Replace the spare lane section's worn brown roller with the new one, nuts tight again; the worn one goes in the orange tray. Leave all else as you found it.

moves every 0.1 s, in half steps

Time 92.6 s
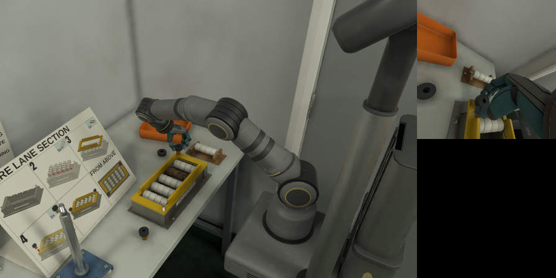C535 R474680494500600499582500558023t512522604i520557605m505557605e510610431

R500498500502370500500t502519494
R500498500502370500500t502519494i499489497
R500498500500370500500
R500498500500370500500
R500498500500370502500
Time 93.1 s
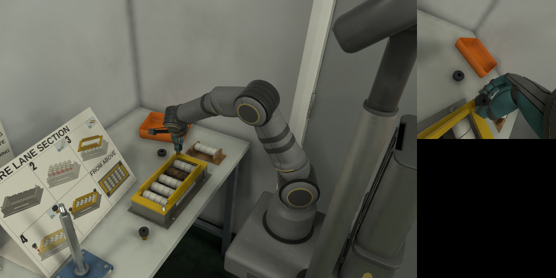C535 R474680494501600500502500600022t512522604i521556605m506557605e526594424

R500500500500380502500
R500500500498392502500
R500500500500404500500
R500500500500414500500
R500500502500422502500
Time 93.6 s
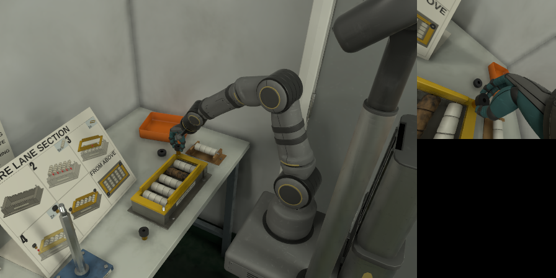C535 R474680494501600500433500574022t512523604i521557605m506557605e540589431

R500500502498424502500
R500500502498416502500
R498500500498404502500e567532598
R498498500496392501500t503518494
R498498500495380503500
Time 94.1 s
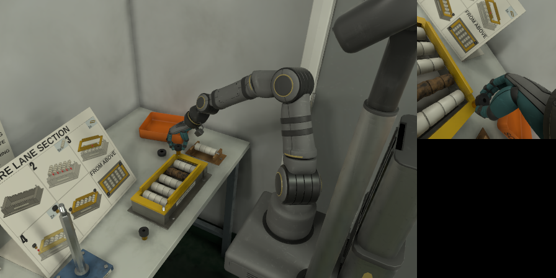C535 R474680494502600502402501518022t512523604i521557605m506557605e552593447

R498496502495372503500
R498498500495370503500
R498498500496370501500
R500498500498370500500
R500498500498368500500
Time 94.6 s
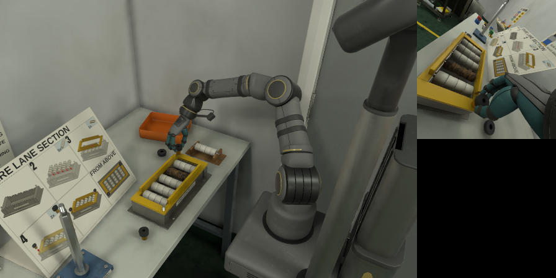C535 R474679494500600501434501425022t513522604i521556605m506556605e549614470

R500498500498368500500
R500498500498376500500
R500500500498394498500
R502500498498422498500
R502498498498454498500
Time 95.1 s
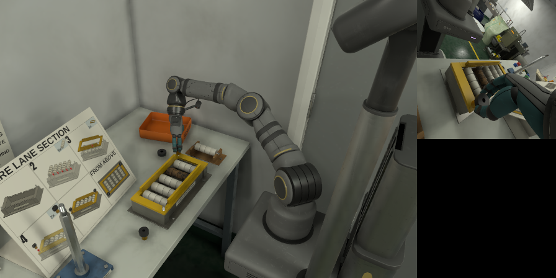C535 R473679494499600500497500400022t514522604i521556605m506556605e534627472

hold
hold
hold
R500498500500502500500t502516496i498491498m499494498
R500498500500506500500t501506499i499497499m500498499
R502498500500516500500t500499500i500501500m500501500
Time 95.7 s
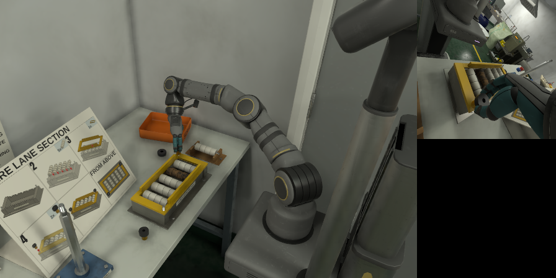C535 R473679494500600500500500400023t513521605i520557606m505557605e531629471

R502500500500528500500t500499500
R500500500500548500500t500498500i500502500m500502500
R500498500500570500500t501498500i500502500m500502500
R500498500498594500500t501495500i500506500m500505500
R502498500498614500500i500505500
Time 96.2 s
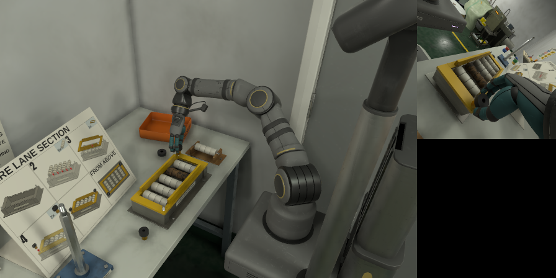C535 R473679494500600500458500409032t513517605i521561606m506561605e541622472

R502498500498626500500t500497500
R502498500500632500500
R500498500500632502500t499500500
R500500500500632502500
R502500500500632502500
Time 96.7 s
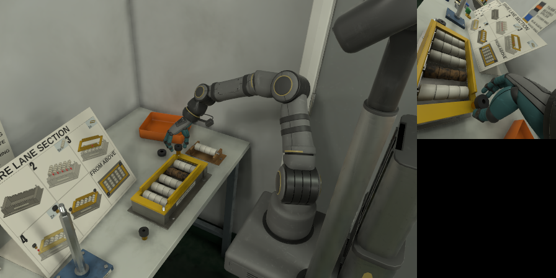C535 R473679494500600500402500480036t513515605i521564606m506563605e555603461

R502502500500630500500
R502500502500616500500
R500500502502598500500
R500498502502586500500i499499500
R500496500502578500500
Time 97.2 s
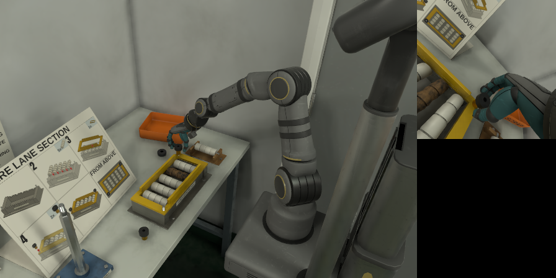C535 R474680494501600499416501554036t513515605i520563606m506563605e548591441

R498496500502576500500
R498494500502574500500
R498496500502576500500
R498496502502592498500e448508456
R497496504502608498500
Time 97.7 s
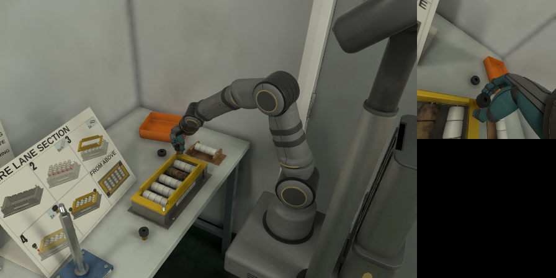C535 R474680493500600498459502591035t513515605i520563606m506563605e538590428

R497496506504622499500
R499496506504628499500
R499496504503632496500
R500498502503632496500
R498500498501632496500
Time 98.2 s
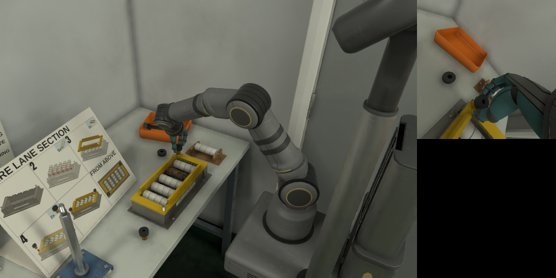C535 R474679494499600500548501588035t513515605i520563606m506563605e522597426

R498500498500632498500
R498500498500630498500
R500500500498628498500
R500502500498612498500
R500502500498592500500
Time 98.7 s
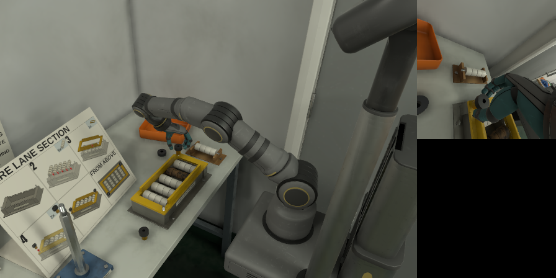C535 R473679494500600501599500517035t513515605i520563606m506563605e507615436

R500500498498558500500
R502500500498530500500
hold
R502500500
hold
hold
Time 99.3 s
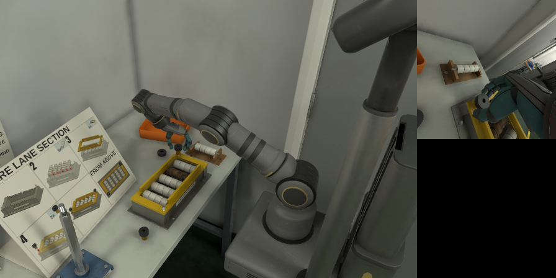C535 R474679494500600500600500497035t513515605i520563606m506563605e506622441

R500500500500498500500t500505500i500495500m500495500
R500500502500494500500
R500500502500484500500t500505500i500494500
R500498500500472500500t500505500i500494500m500495500
R500498500500452500500t500505500i500499500m500500501
